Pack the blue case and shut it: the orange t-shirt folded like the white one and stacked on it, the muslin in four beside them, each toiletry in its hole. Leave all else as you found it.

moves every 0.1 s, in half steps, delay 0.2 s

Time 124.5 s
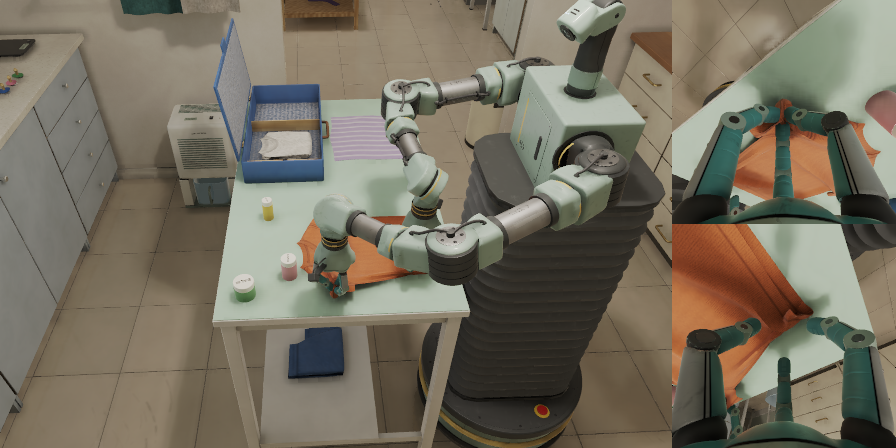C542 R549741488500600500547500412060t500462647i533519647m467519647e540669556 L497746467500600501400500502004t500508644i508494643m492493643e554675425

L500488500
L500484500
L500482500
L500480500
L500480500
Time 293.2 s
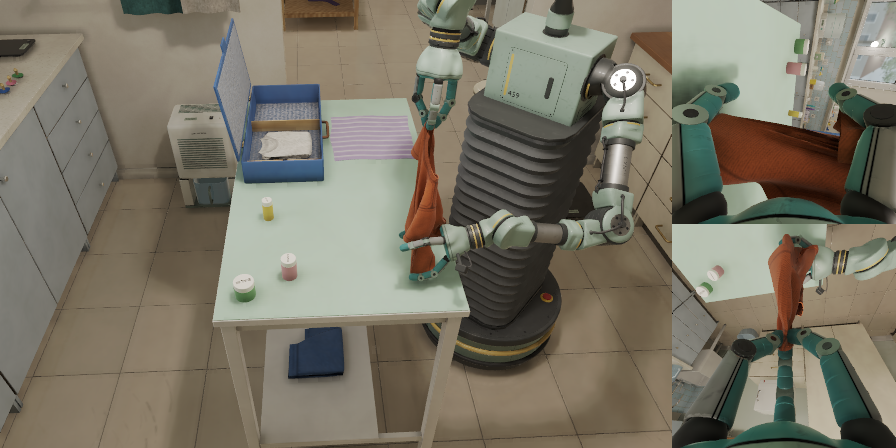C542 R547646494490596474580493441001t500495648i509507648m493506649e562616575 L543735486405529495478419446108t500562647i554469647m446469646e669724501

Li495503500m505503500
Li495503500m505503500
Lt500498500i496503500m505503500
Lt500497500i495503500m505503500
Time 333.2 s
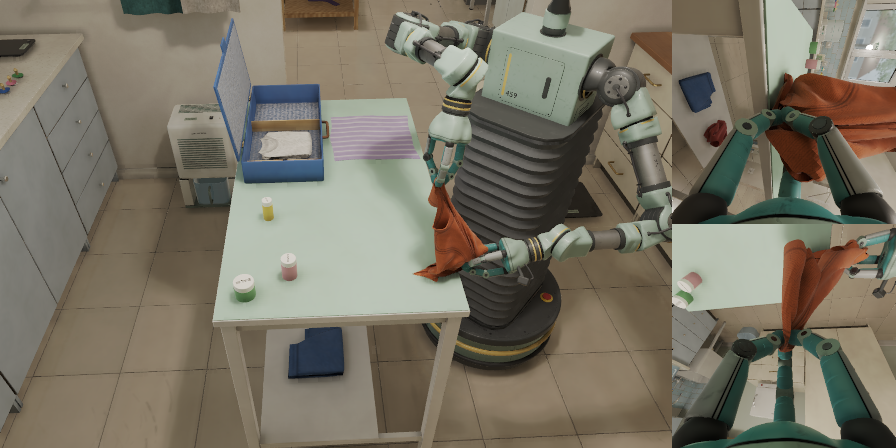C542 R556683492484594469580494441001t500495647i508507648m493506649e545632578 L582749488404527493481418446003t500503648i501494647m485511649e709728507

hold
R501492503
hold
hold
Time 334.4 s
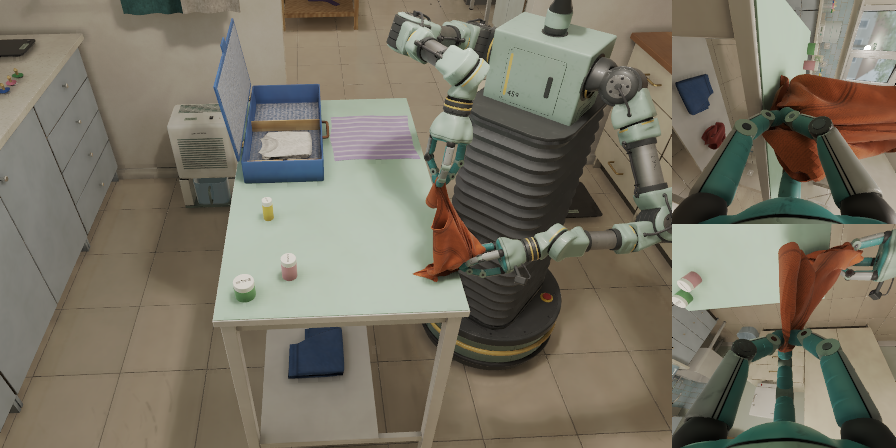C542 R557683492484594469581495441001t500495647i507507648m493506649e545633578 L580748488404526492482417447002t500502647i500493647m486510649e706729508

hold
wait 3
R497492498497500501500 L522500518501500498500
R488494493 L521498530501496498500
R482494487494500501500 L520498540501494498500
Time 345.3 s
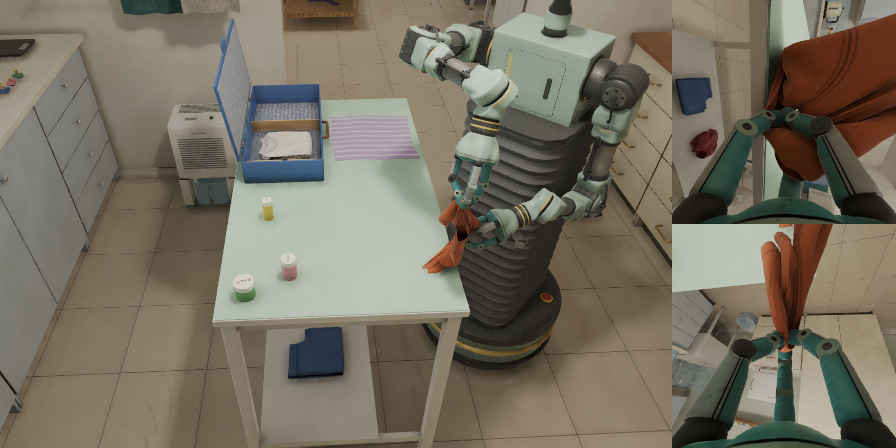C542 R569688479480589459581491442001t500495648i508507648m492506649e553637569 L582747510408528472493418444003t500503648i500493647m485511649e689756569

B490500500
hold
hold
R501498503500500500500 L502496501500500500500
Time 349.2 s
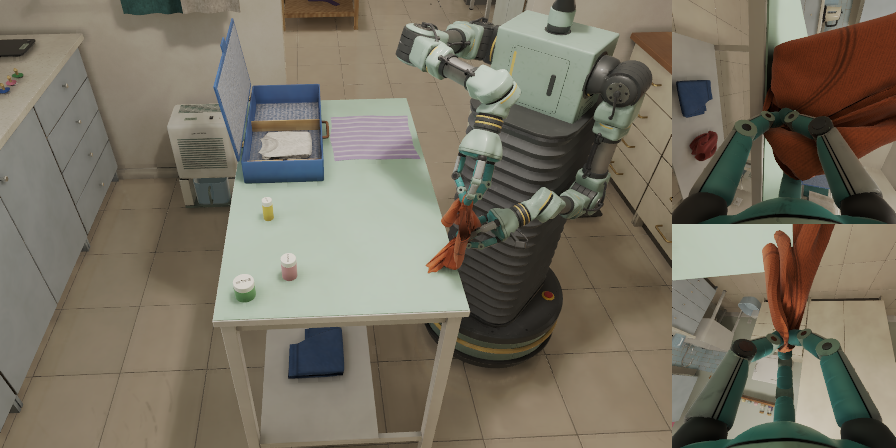C542 R571688482475581446582487444001t500495647i507507647m492506649e550639574 L583747509409528470493417444003t500501647i499492646m486512647e687756570

Le507504497
Le507504497
Le507504497
Le507504497
Le507504497
Le507504497
Le507504497
Le507504497
Le507504497
Le507504497
Le507504497
Le507504497
Le507504497
Le507504497
Le507504497
Le507504497
Le507504497
Le507504497
Le507504497
Le507504497
R504494505 L502496504500500500500e494502494
Le494500494
Lm549508459e496500495
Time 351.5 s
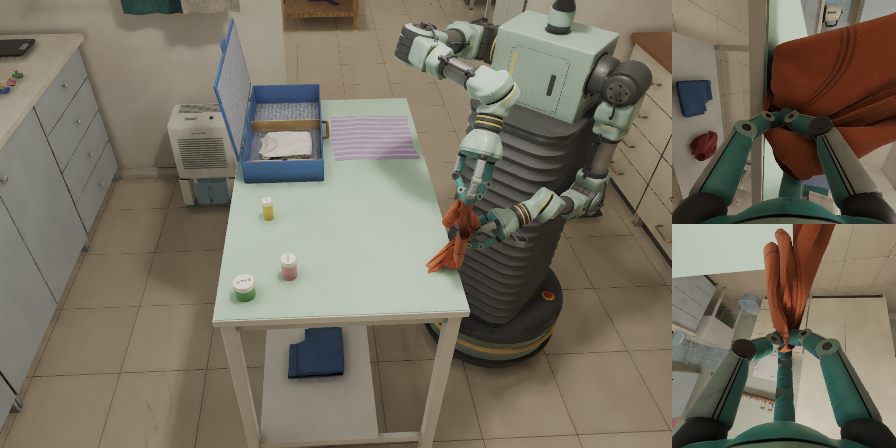C542 R571688482475580445582487444001t500495647i507507647m492506649e549639575 L583747509409528470493417444003t500501647i499492646m486512647e687756570

R502494504500500500500 Lt500470476e502500497
R501496503 Le503502495
Le505502496
Le505504496
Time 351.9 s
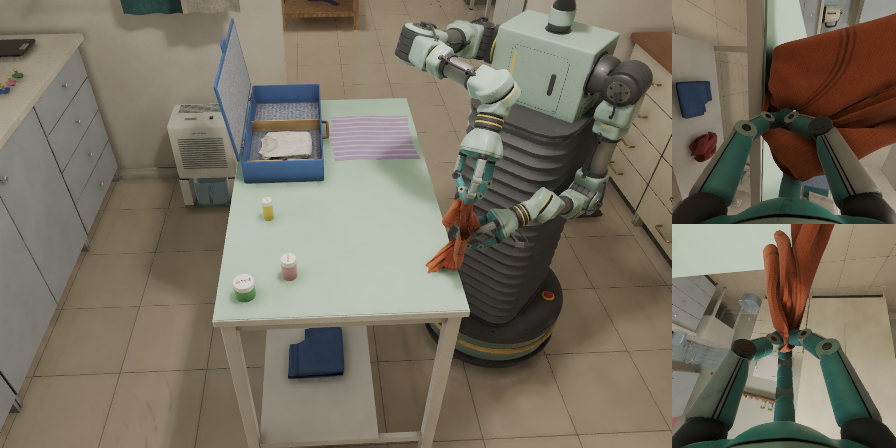C542 R572688483475580445582487444001t500495647i507507647m492506649e549639575 L582746509409528469494417444003t500501646i498491646m487512647e686756570

Le505504496
R502494504 Le505504496
Li470528464e505504496
Le505504496
Le505504496
Li472528465e505504496
Lt500473478e505504496
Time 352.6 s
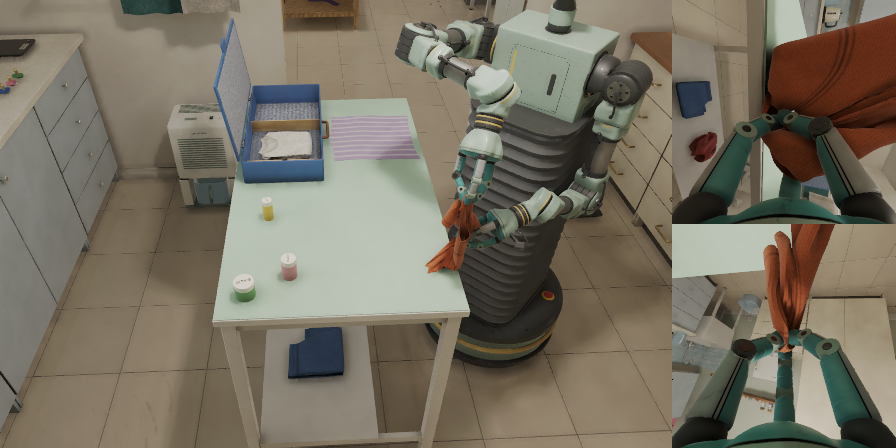C542 R571688483475580445582487444001t500495647i507507647m492506649e549639575 L582746508409528469494417444004t500499645i495490645m487513647e686756570

Le505504496
Le505504496
Le505504496
Le505504496
Le505504496
Le505504496
Le505504496
L506498509500504500500
L506498509500512500500
L506496506500518500500
L507496504502522501500
L507496504502524501500
L506496506502524501500
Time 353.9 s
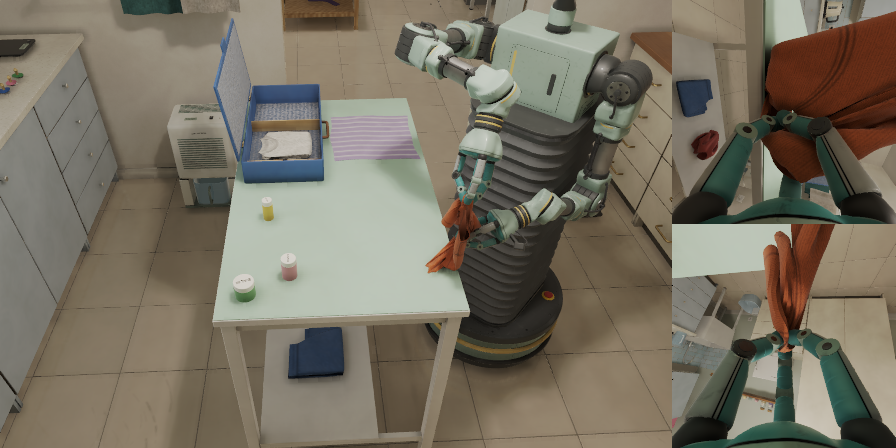C542 R571688483475580445582487444001t500495647i507507647m492506649e549639575 L582746508408528473491417445005t500498645i494490644m487513646e687755566

L506496506500524500500
L506496506500524500500
L507496507500520500500
Lm548507461
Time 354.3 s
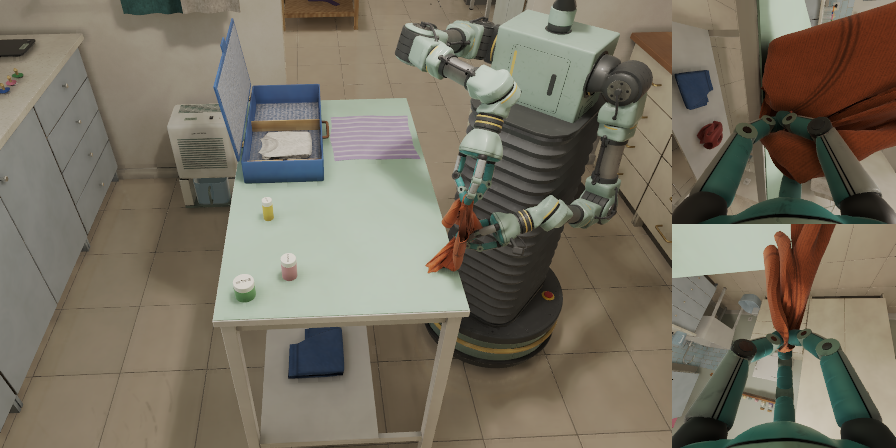C542 R571688483475580445582487444001t500495647i507507647m492506649e549639575 L582746508405528484485417446006t500498644i494490644m487513646e691754556

L506496509502508501500
hold
hold
hold
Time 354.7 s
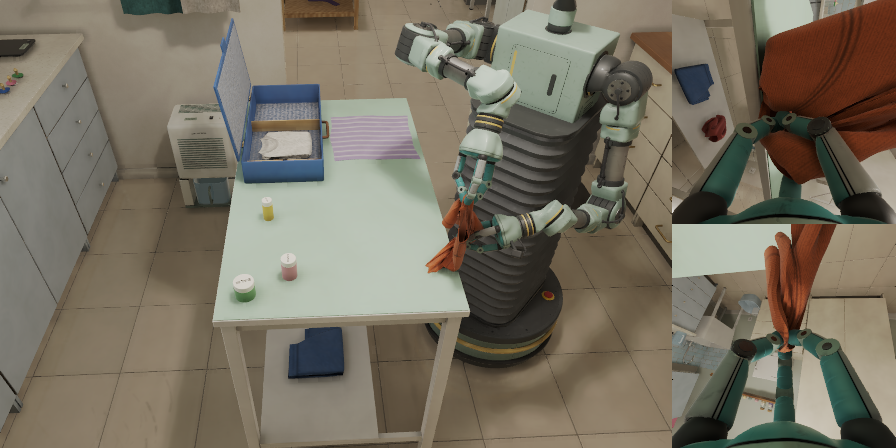C542 R572688482475580445582487444001t500495647i507507647m492506649e549639575 L582746507404528491480417448006t500497644i493490644m487513646e693753550

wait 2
R502494501 L506498509i475529467 B499499500
R504494498 L508498505 B498497500
R505494492 L509496501 B497495500
R505494489 L510496495 B496494500
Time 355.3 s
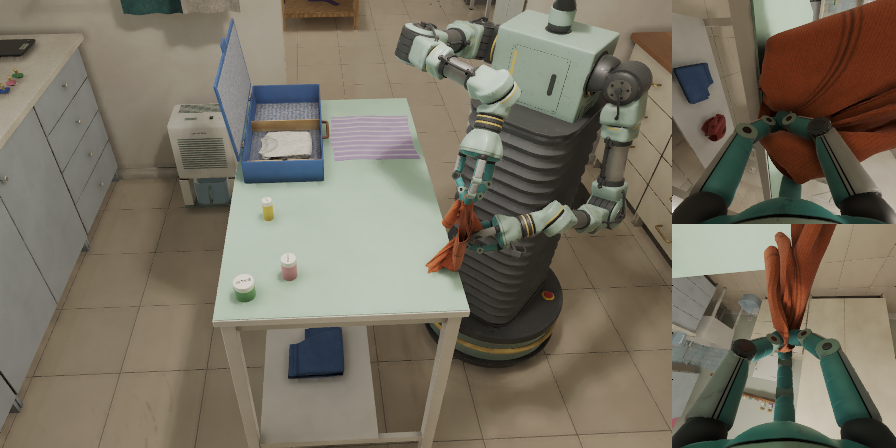C542 R571688483475580445582487444001t500495647i507507647m492506649e549639575 L582746507404528492480417448006t500497644i493490644m487513646e693753550

R506494483 L511496490 B494492500
R509494478 L512496484 B493491500
R509494475 L514496481 B493490501
R508494472 L514496478 B492489501
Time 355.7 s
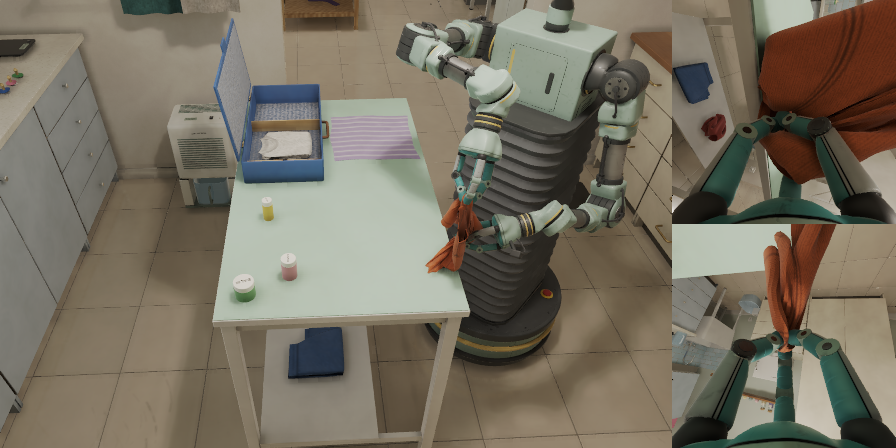C542 R571688483475580446582487444001t500495647i507507647m492506649e550639576 L581746508404528492480417448006t500497644i493490644m487513646e693752551

R510496466 L514498473 B491487500
R510494466 L514496473 B491487500
R511492467 L515496472 B491487500
R511494464 L516496470 B490486500
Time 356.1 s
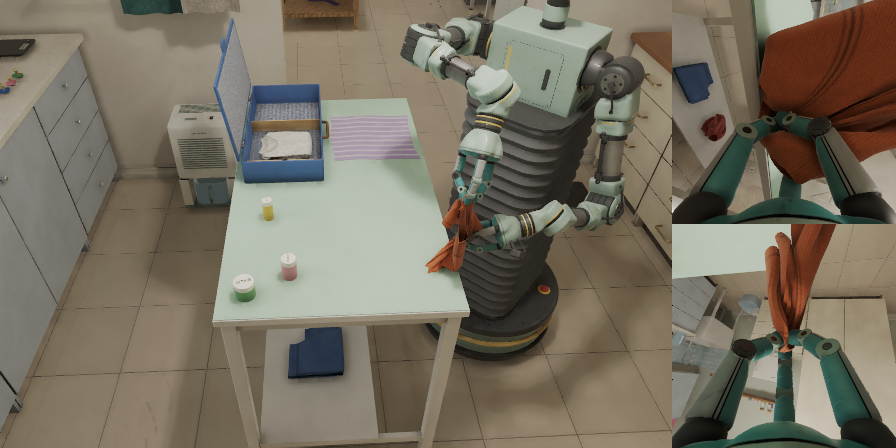C542 R571688483475580446582487444001t500495647i507507647m492506649e553640578 L581746508404528492480417448006t500497644i493490644m487513646e693751553

R513494464 L517498468 B490486500
R511494467 L517496473 B491487501
R510494469 L516496475 B492488501
R509496470 L515496476 B492489500
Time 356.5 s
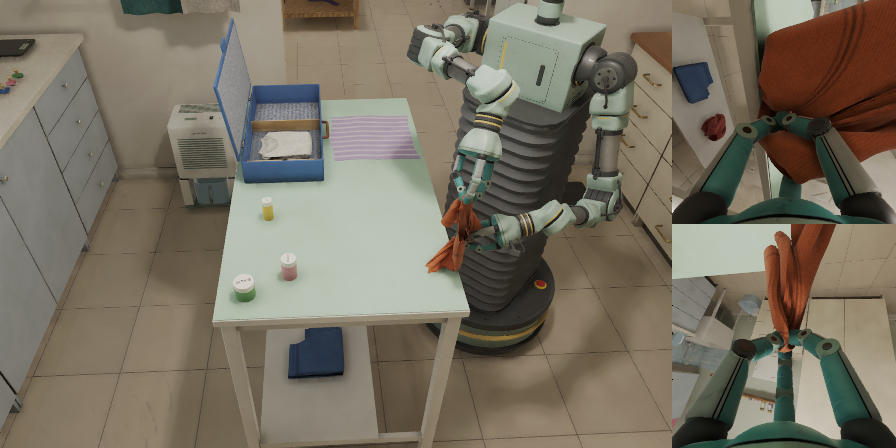C542 R571688483475580446582487444001t500495647i507507647m492506649e558642581 L581746508404528492480417448006t500497644i493490644m487513646e692749555

R508494472 L514496478 B493490500
R507494478 L512496484 B494492500
R506494483 L512496489 B495493500
R506496487 L511496493 B496495500
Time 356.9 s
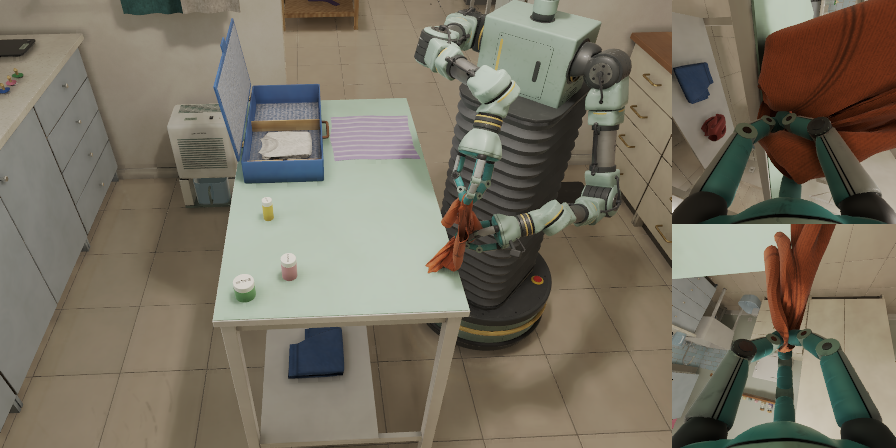C542 R571688483475580446582487444001t500495647i507507647m492506649e563644582 L581746508404528492480417448006t500497644i493490644m487513646e691748557

R504494493 L509496496 B497496500
hold
hold
hold
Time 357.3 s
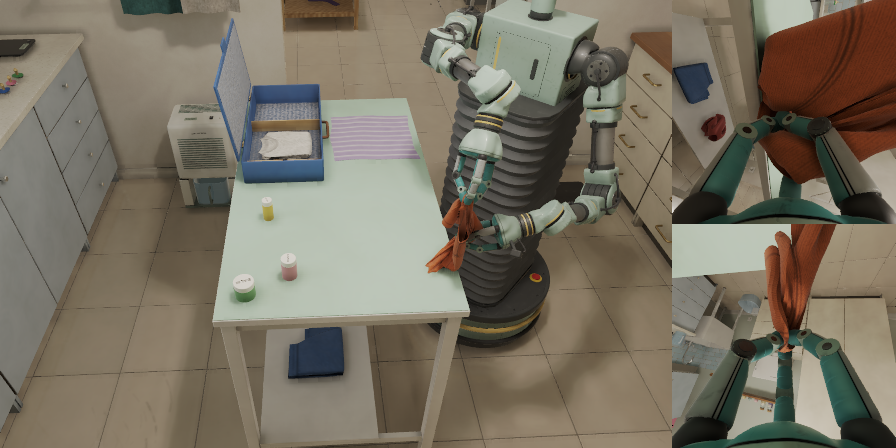C542 R571688483475580445582487444001t500495647i507507647m492506649e567645583 L582746508404528492480417448006t500497644i493490644m487513646e690747557

hold
R501494506
hold
hold
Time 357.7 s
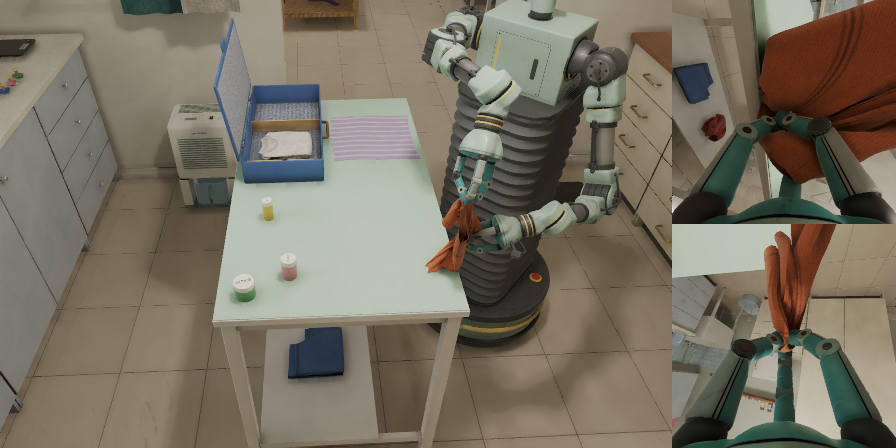C542 R572688482475580445582487444001t500495647i507507647m492506649e567645583 L582746507404528492480417448006t500497644i493490644m487513646e690746557

hold
L501496503500500500500
L501496506
R500494504 L504496509500496500500
R498492503 L508498517500494500500
R496492502 L511500521500490500500
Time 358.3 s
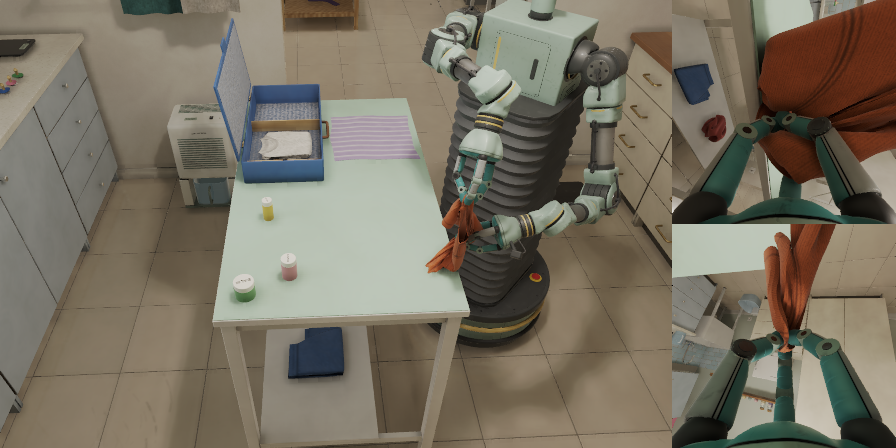C542 R572688482475580445582487444001t500495647i507507647m492506649e567645583 L581746507404528491481417448006t500497644i493490644m487513646e690746557

R497492501 L510500525500488500500
R496492500 L513500529502486501500
R497490501 L513500532502486501500
R497490501 L516502531502486501500
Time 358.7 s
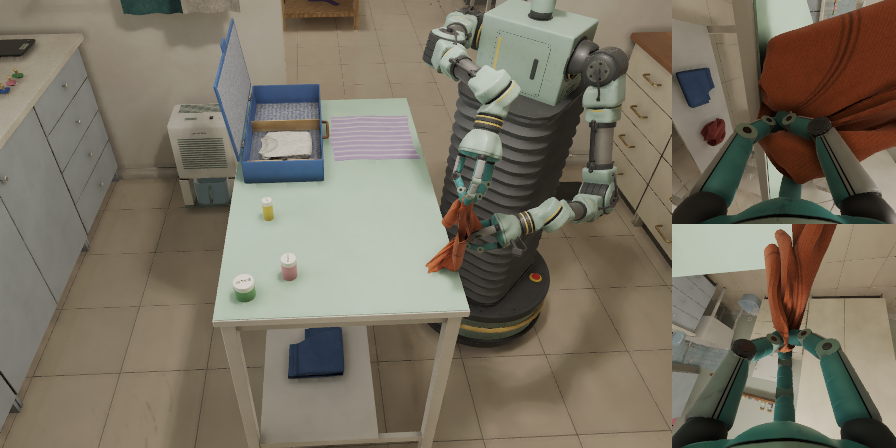C542 R571688482475580445582487444001t500495647i507507647m492506649e568645583 L582746508405528486483417447006t500497644i493490644m487513646e690748560

R497488501 L516500531502486501500
R498488499 L518500532502488501500
R498486499 L517500529502492501500
L516500527
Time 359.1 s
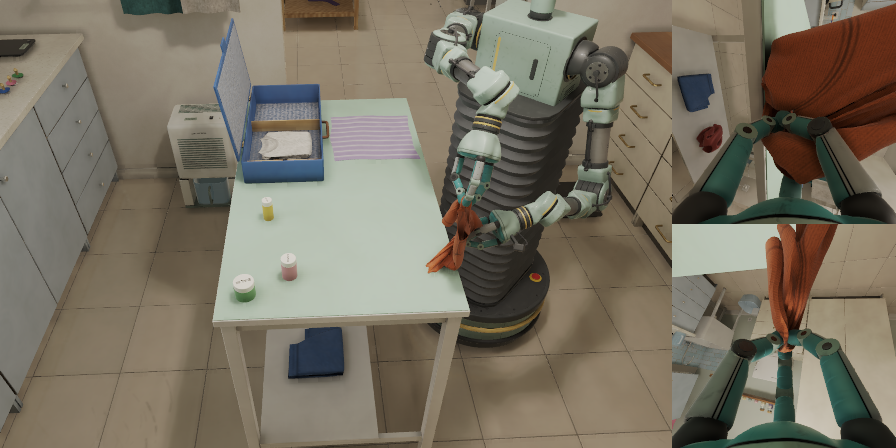C542 R570688481475580446582487444001t500495648i507507647m492506649e569645582 L582747510407528477488417446006t500498644i493490644m487514646e689751568

R500486504 L516500524499500502500
hold
hold
L514498523502502501500i480526471
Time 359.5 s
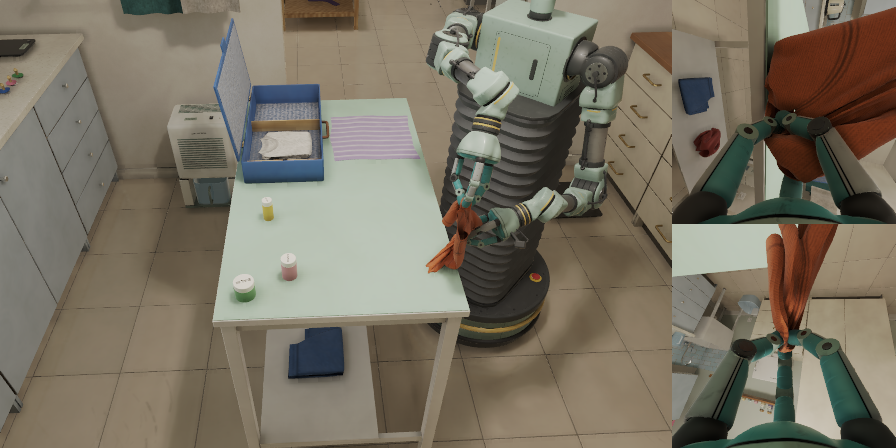C542 R570688480476581446582487444001t500495648i508507648m492506649e570646582 L583747510408528473491417445008t500497644i491491643m488516645e688752572

Lt500475480
hold
hold
R502488508 L516498524
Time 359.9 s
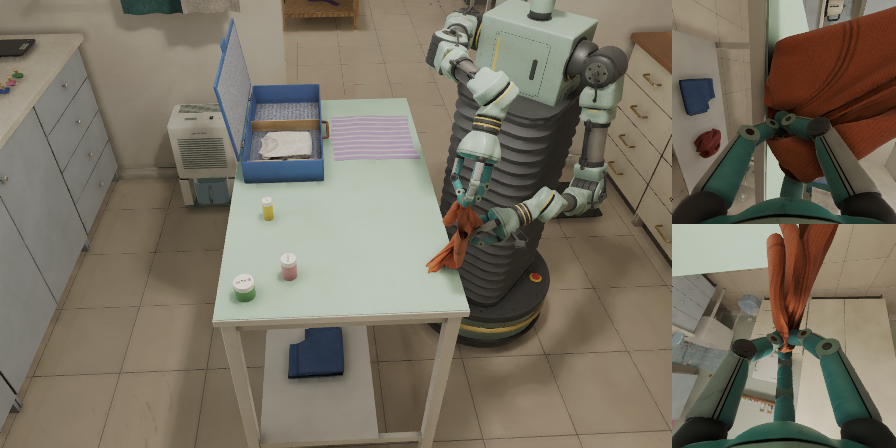C542 R570688480476581446582487444001t500495648i508507648m492506649e570646582 L583747511408529472491417445010t500496644i488492641m488518645e688752572

R504488512 L518500528
R507488516 L521500530
R507486516 L521498530m547502463
R506486513 L520498529i482525473
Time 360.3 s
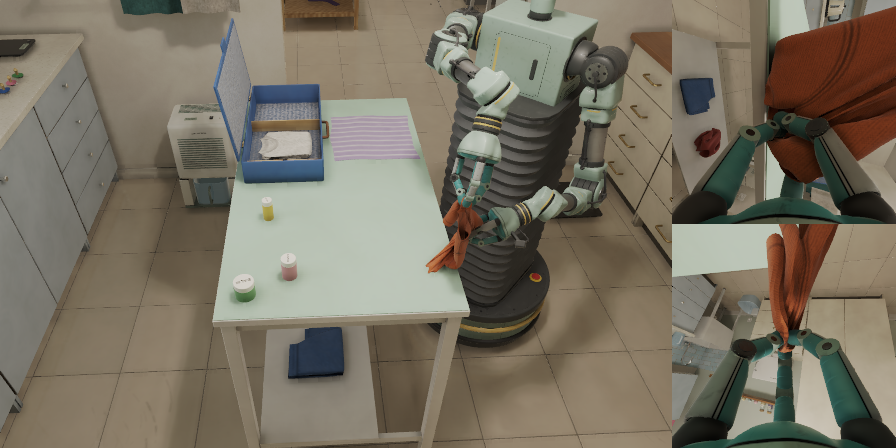C542 R570688481476581446582487444001t500495648i508507648m492506649e570646582 L583747511408529472491417445013t500495643i487492640m488518644e688752572

hold
hold
L517496525t500479482i484525474
hold
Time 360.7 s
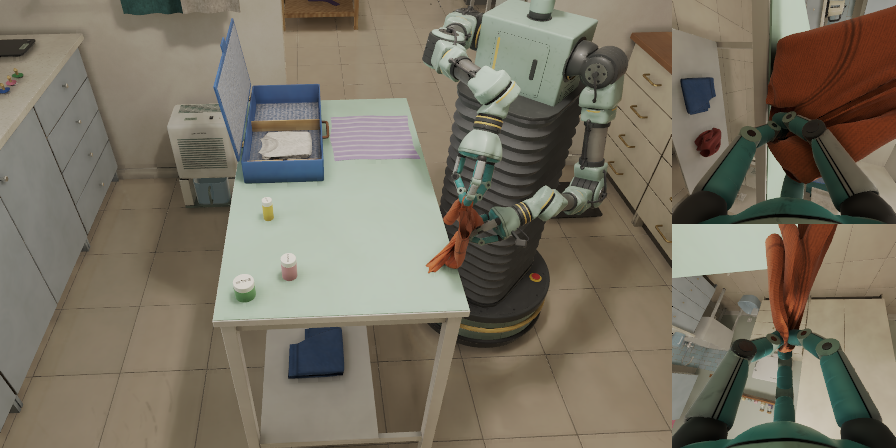C542 R571688482476581446582487444001t500495648i508507648m492506649e568645583 L584747512409529472491417445015t500493643i485493639m487519644e689752573

hold
R504486509 L521498527
R506486513 L521498530
R509488515 L525498532
R507486516 L525496535
R506486513
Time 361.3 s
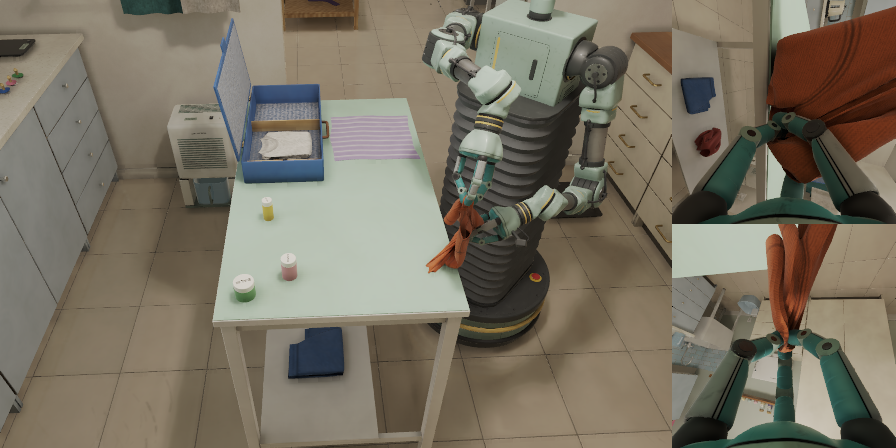C542 R572688482476581446582487444001t500495648i508507648m492506649e568645583 L584747512409529472491417445015t500493643i485493639m488519644e689753574

hold
hold
hold
hold
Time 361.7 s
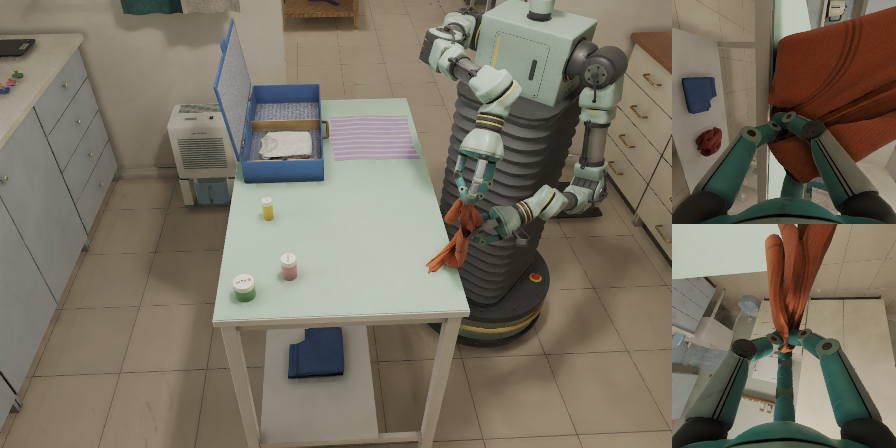C542 R572688483476581446582487444001t500495648i508507648m492506649e567644584 L585748513409529472491417445015t500493643i485493639m488519644e690753575

Lt500479481
R504486509 L523494531
R507486511 L527494533
R509486515 L529496537
R511486516 L531494538
R509486515 L529494537
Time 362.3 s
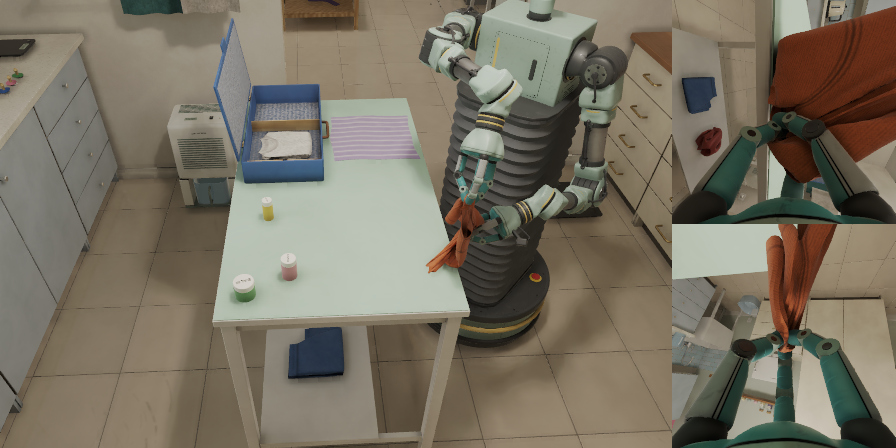C542 R573688483476581446582487444001t500495648i508507648m492506649e566644584 L585748513409529471491417445015t500493643i485493639m488519644e690753575

R504490512500500500500 L503492507500500500500
hold
L506492509
R503492507497500501500 Li484525475
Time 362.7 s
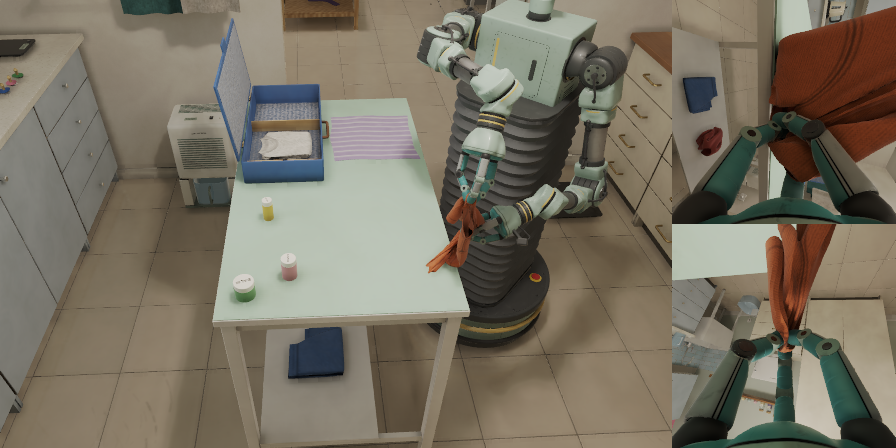C542 R573688484476581446582487444001t500495648i507507647m492506649e566643584 L585748513409530471491417445015t500493643i485493639m488519644e690753576

hold
hold
hold
Lt500480482
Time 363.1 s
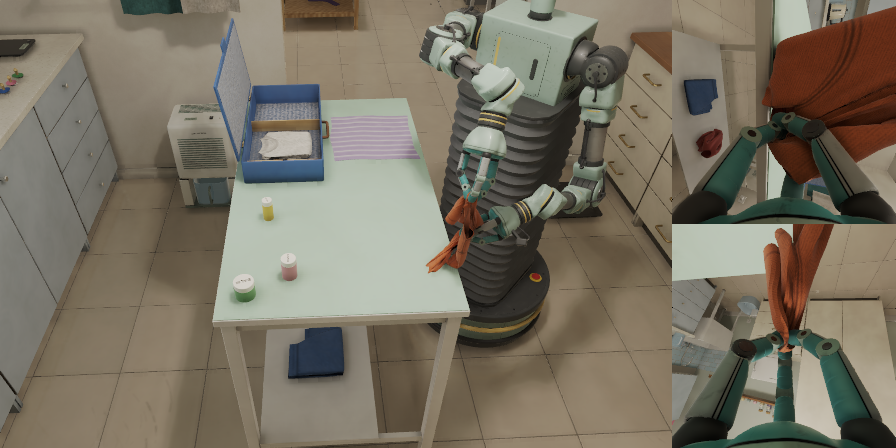C542 R574688485476581446582488444001t500495647i507507647m492506649e566644584 L584748512410530470491417445016t500492643i485493639m488520644e688753574

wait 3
R502490508 L515496521
R505488510 L517496525
R507488511 L519496526
R507486511 L521494527
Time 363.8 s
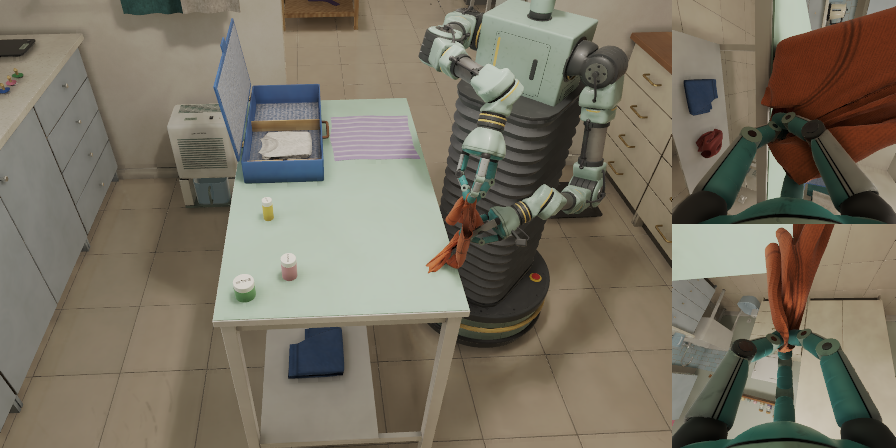C542 R574688484476581446582487444001t500495647i507507647m492506649e566644584 L584748512409530470491417445016t500492643i484493639m488520644e688753574

R507488511
hold
hold
hold
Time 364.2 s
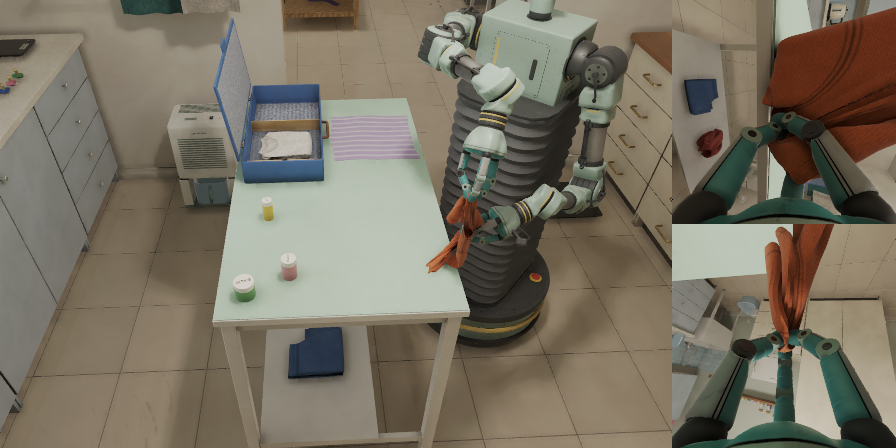C542 R574688485476581446582487444001t500495647i507507647m492506649e565643584 L585748512410530470490417445016t500492642i484493639m488520644e689753575

hold
R504488509 L519494526
R505486510 L523494528
R507486511 L524494529
R506486513 L525494532
R507486511
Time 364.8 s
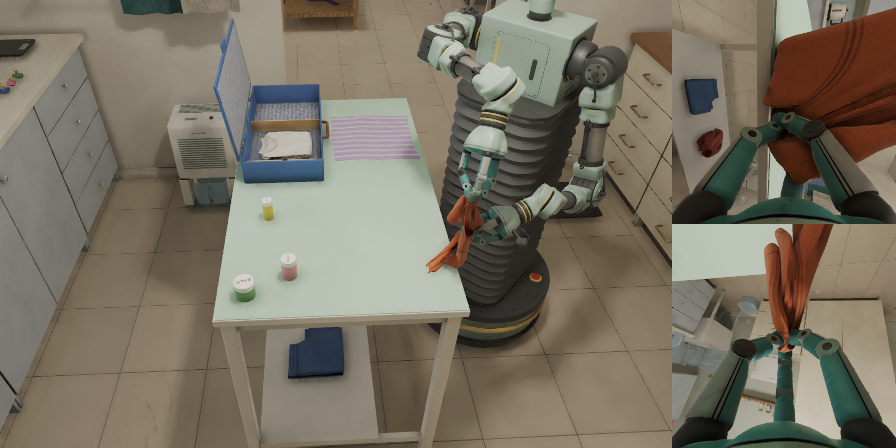C542 R575688485476581446582487444001t500495647i507507647m492506649e565643585 L585748513410531470490417445016t500492643i484493639m488520644e689753575

hold
hold
hold
hold
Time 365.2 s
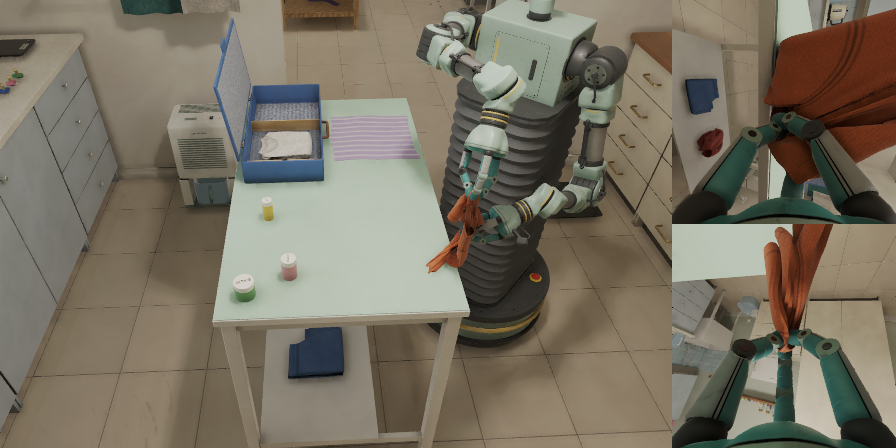C542 R575688486476581446582488444001t500495648i507507647m492506649e565642585 L585748513410531470490417445016t500492642i484494639m488520644e689753576

hold
R504488509 L523494528
R505486510 L524494529
L526494530
R505484510 L528492531
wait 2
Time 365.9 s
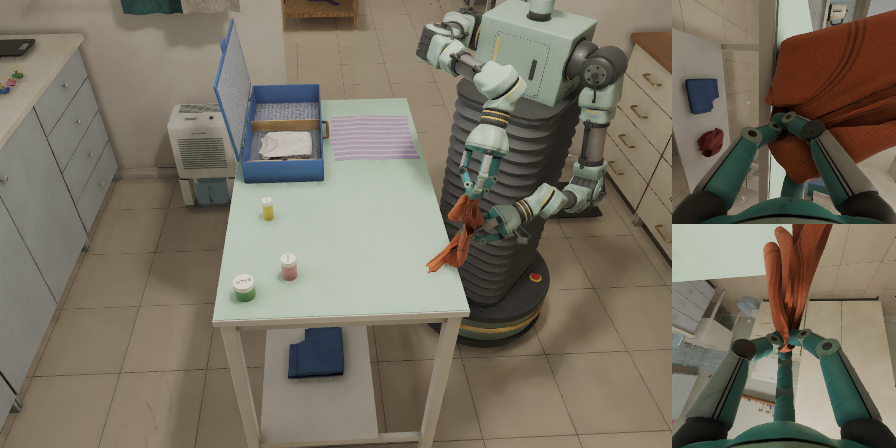C542 R576688486476581446582488444001t500495648i507507647m492506649e565642585 L585748513410531470491417445016t500492642i484494639m488520644e690753576

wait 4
R506488509 L525494532
R507488511 L527494533
R509488512 L528494534
L528492534
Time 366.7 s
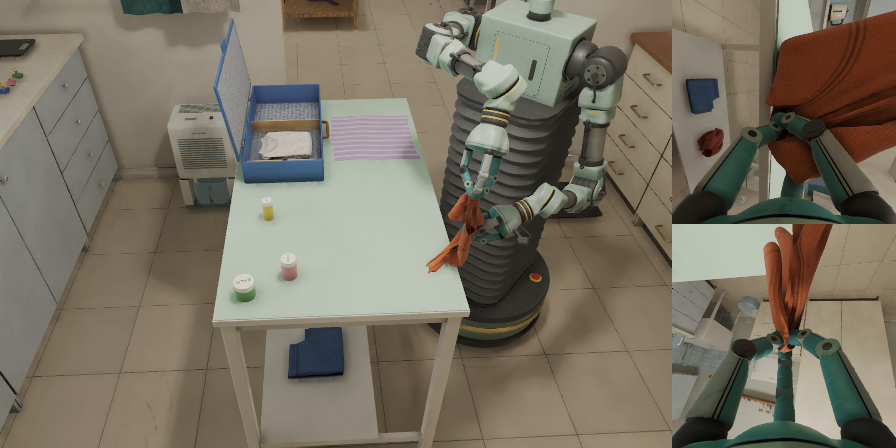C542 R576687487476581447582487444001t500495648i507507647m492506649e565642585 L586748513410531470490417445016t500492642i484494639m488520644e690753577

R505492510 L503494507500500500500
R504490509500500500500
R504490509 L506492509
hold
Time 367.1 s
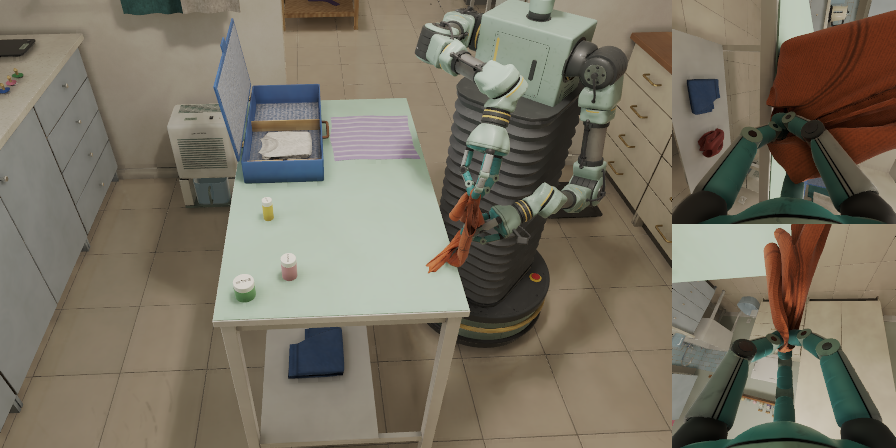C542 R576688487476581446582488444001t500495647i507507647m492506649e564641585 L585748513410531469490418444016t500492642i484494639m488520644e689753577

R501494506497500501500
hold
hold
hold
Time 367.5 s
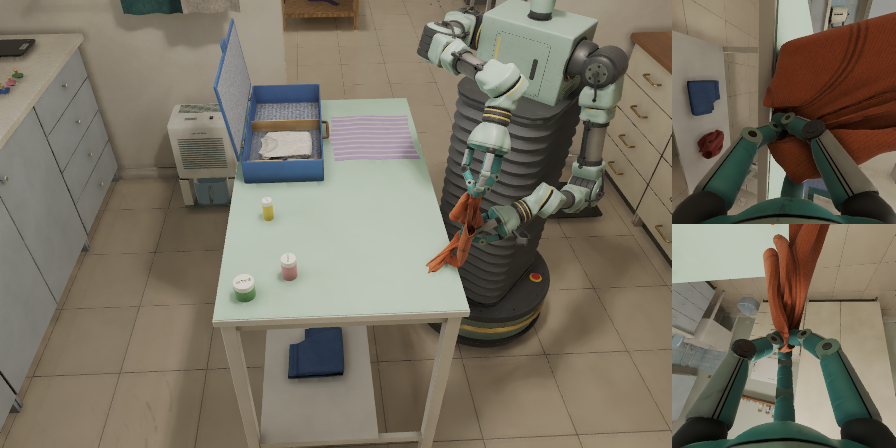C542 R577687488476581447582488444001t500495647i507507647m492506649e565642585 L585748512411532468490417444016t500492642i484494639m488520644e688753576

hold
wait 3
R481494512504500498500
R456498517510500495500
R432502526516500493500
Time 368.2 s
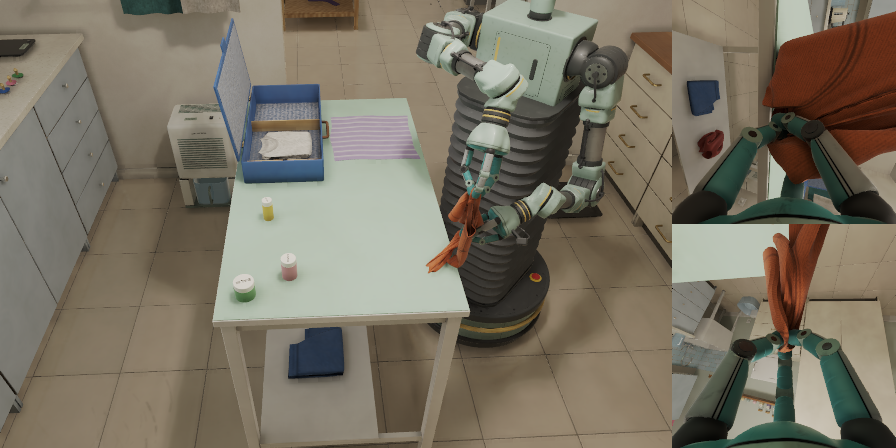C542 R577688488476581446582487444001t500495647i507507647m492506649e564642585 L585748512411532469490417444017t500492642i484493639m488520644e688753575

R418506534520500491500
R413508545524502489500
R415508553526502488500
R428506563527500486500
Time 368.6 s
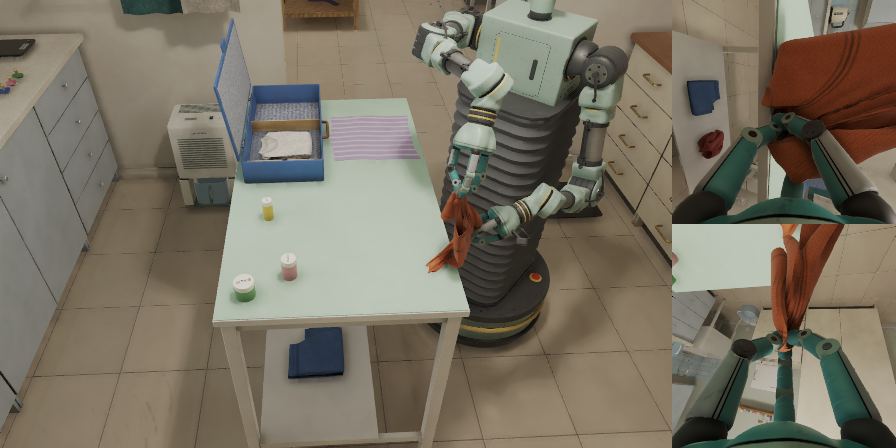C542 R568689490479586453582489443001t500495647i507507648m492506649e561642587 L584748512410532469490417444017t500491642i484494638m488520644e688753575

R446504572529498487500
R465502582529494487500
R483500591530488490500
R492500599530486490500
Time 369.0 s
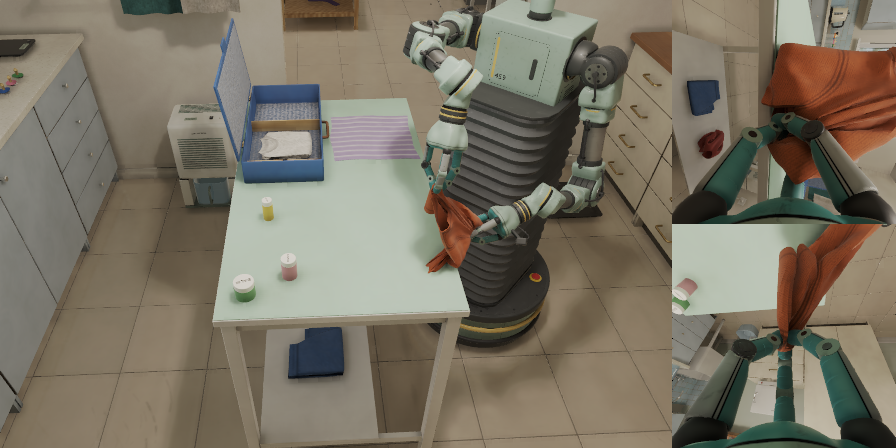C542 R556691499485593467581492442001t500495647i507507648m493506649e555642589 L584748512411532469490417444017t500491642i484493638m488520644e688753575

R497500604529484492500
R501500604527484491500
R504498599524484491500
R508498592521486492500
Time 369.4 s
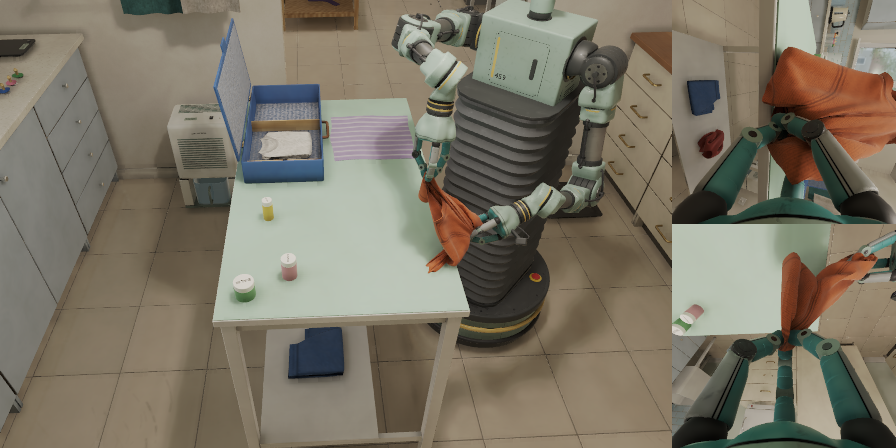C542 R553693513492598481584496447001t500495647i507507647m493506649e548640595 L584748512410532469490417444017t500492642i484494638m488520644e688753576

R509496581518488494500 Lt500481483
R508496559514492497500
hold
hold
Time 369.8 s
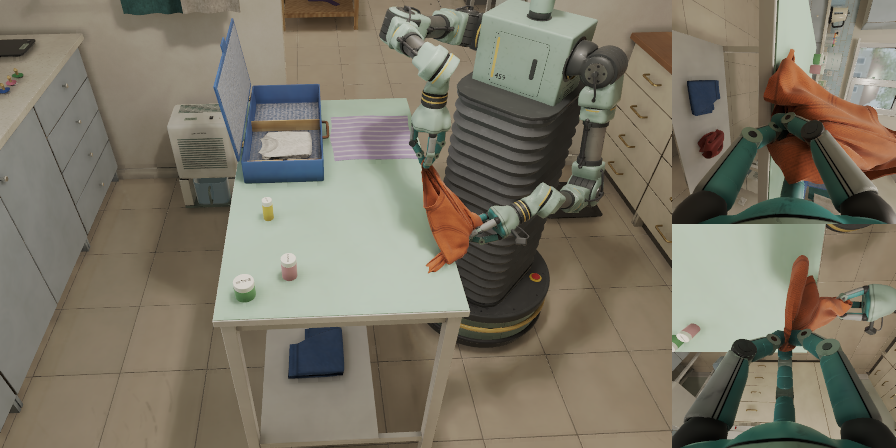C542 R554693527498600492588499453001t500495647i507507648m493506649e541637602 L584748512411532469490417444017t500491642i484494638m488520644e688753576

hold
hold
hold
hold
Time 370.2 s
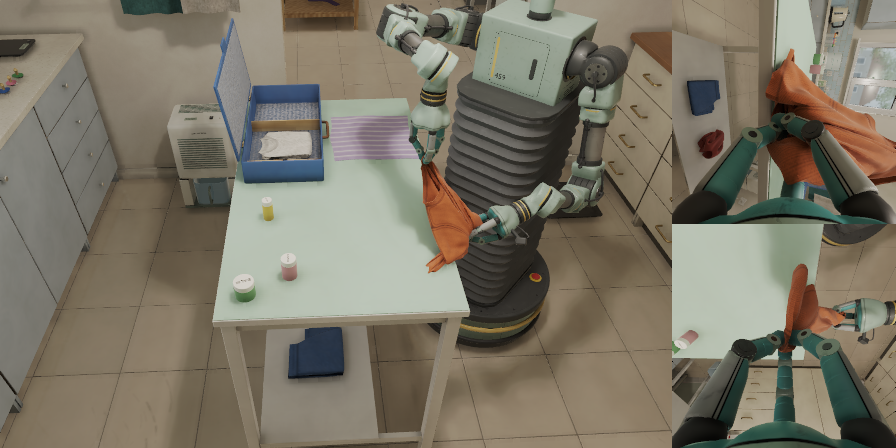C542 R554693531498600496589500455001t500495647i507507648m492506649e539637603 L584748512411532469490417445017t500492642i484494638m488520644e688753576

hold
hold
hold
hold
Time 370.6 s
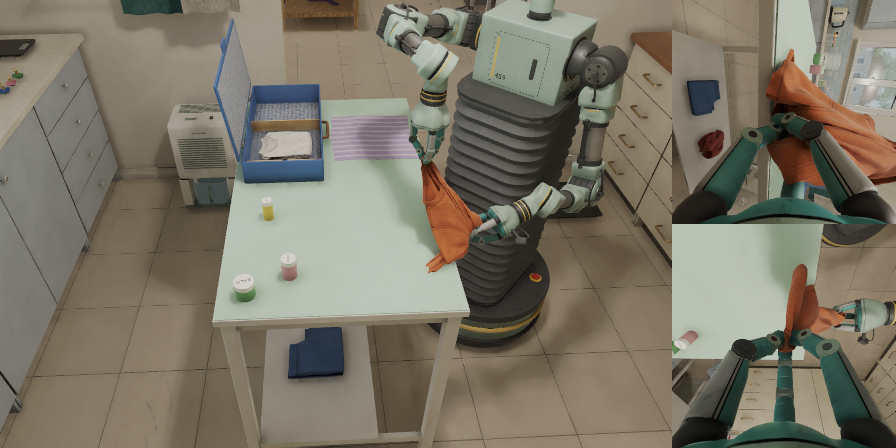C542 R554693531498600496589500455001t500495647i507507648m492506649e540637603 L584748512411532469490417445017t500491642i483494638m488520644e688753576

hold
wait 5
R505494510 L517494518
R506492513 L521494520
R508490514 L521494523
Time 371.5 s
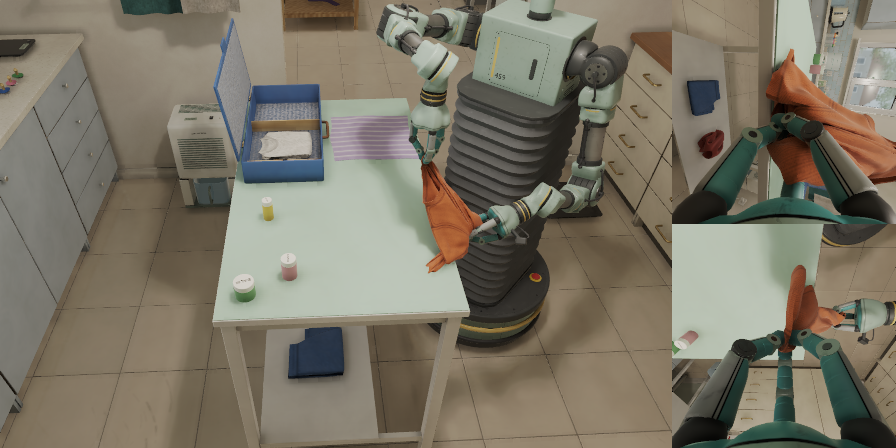C542 R554693531498600496589500455001t500495647i507507648m492506649e540637603 L584748512411532469490417445017t500491642i483494638m488520644e688753576

R508490514 L523492524
hold
hold
R505492510
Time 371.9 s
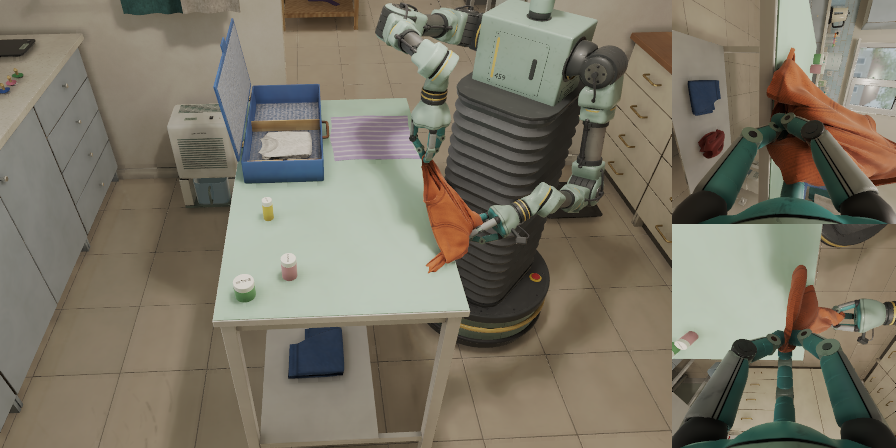C542 R555693532498600496589500455001t500495647i507507648m492506649e539636604 L585748513411532468490417445017t500491642i484494638m488520644e688753576

hold
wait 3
R505492510 L522492521
R507490511 L526492523
R508490514 L526492526
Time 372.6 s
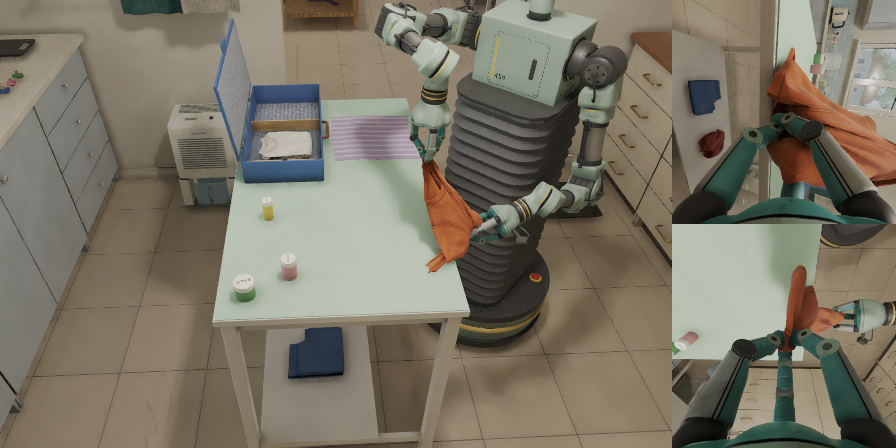C542 R555693532498600496589500455001t500495647i507507648m492506649e539636604 L585748513411532468490417445017t500491642i483494638m488520644e688753577

R509490515 L526492526
R508490514 L526492526
hold
hold
